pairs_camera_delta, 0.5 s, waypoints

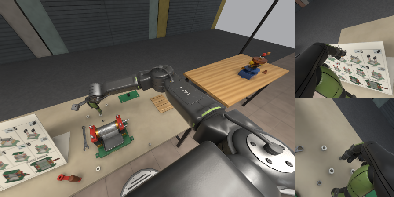R -321 65 617, -1 68 73, -80 -44 40, 66, tips 15 6 124, 23 87 126, 6 88 125, -10 40 66, -22 39 59. L -479 104 271, -1 68 73, 88 35 -31, 96, tips 15 10 123, 24 -103 125, 6 -104 125, -10 -40 66, -21 -40 59. Base. Head -28 47. Camera 1423, 0 -68 -73

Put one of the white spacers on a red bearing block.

R: position x=-10 y=+15 z=+69 rotation rx=-0.1 ry=-4.3 rz=-3.7 grip=-29 thumb thumb_x=+0 thumb_y=+14 thumb_z=+0 index index_x=+0 index_y=-15 index_z=+0 middle middle_x=+0 middle_y=-17 middle_z=+0 ring ring_x=+0 ring_y=+0 ring_z=+0 little little_x=+0 little_y=+0 little_z=+0 | L: position x=+0 y=+0 z=+0 rotation rx=+0.0 ry=+0.0 rz=+0.0 index index_x=-1 index_y=-1 index_z=-1 middle middle_x=+0 middle_y=-1 middle_z=+0 ring ring_x=+0 ring_y=+0 ring_z=+0 little little_x=+0 little_y=+0 little_z=+0 | base forward=+0 left=+0 turn_left=+0.0
